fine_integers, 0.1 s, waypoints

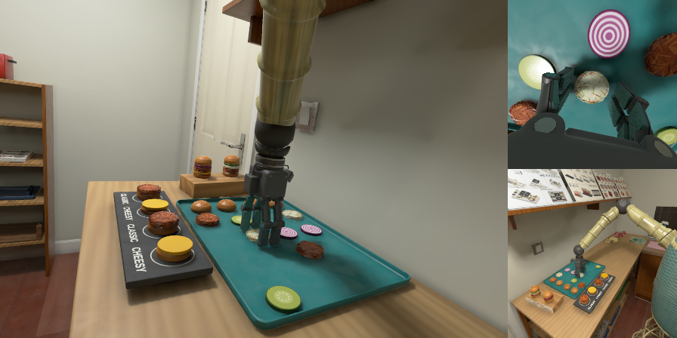R 762 -75 23, 0 0 -100, -6 -100 0, 71. Base. Camera 415 -539 285, 54 81 -21, 84 -53 14
76213,-7456,2314,31400,-963,-4,7055,0,0,0

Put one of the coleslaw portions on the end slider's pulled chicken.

76151,-7491,2282,31392,-964,21,4856,-25,1,-3
